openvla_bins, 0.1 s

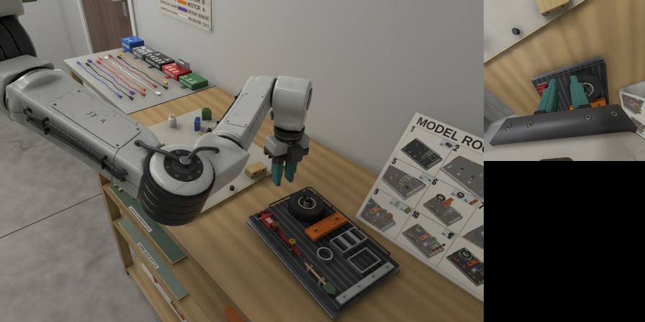R 102 42 849, -3 80 60, 90 -24 36, 26. Base. Camera 649, 3 -80 -60

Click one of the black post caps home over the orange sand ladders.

109 123 135 129 116 120 71 128 128 128
